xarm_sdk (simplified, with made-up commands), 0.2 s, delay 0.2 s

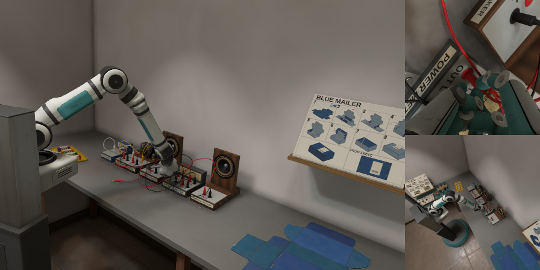R 603 -330 70, 61 10 -78, 73 -45 51, 24, tips 0 24 109, 13 3 144, -16 -18 82, -1 12 144, -15 -5 147. Base. Camera -779 -924 787, 91 29 -30, 33 -94 9
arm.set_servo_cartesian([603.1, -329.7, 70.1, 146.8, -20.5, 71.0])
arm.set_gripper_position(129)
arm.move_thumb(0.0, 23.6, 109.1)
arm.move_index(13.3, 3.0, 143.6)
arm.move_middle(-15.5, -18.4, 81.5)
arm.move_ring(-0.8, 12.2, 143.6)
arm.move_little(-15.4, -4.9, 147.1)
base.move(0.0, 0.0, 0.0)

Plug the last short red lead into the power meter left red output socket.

arm.set_servo_cartesian([607.0, -328.4, 67.9, 148.1, -20.3, 70.4])
arm.set_gripper_position(105)
arm.move_thumb(0.0, 28.3, 99.9)
arm.move_index(-2.6, 1.6, 135.8)
arm.move_middle(-12.2, -16.5, 92.8)
arm.move_ring(2.6, -2.6, 135.8)
arm.move_little(-14.8, -5.3, 146.8)
base.move(0.1, -0.1, 0.0)
